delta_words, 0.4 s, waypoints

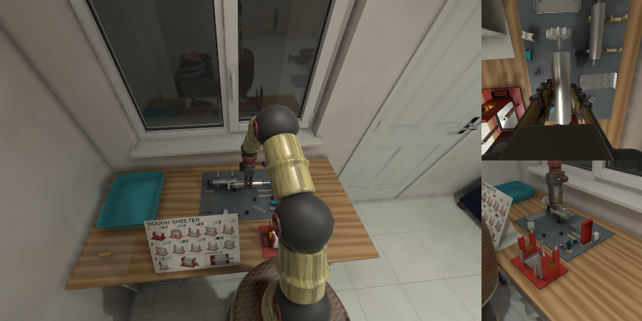R 41 904 645, -1 100 1, -8 -1 100, 38. Base. Camera 1089, 0 74 67, 100 0 0

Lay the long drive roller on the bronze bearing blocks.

R right 93 up 27 near 111 tipnear 1 close 9 B500500500
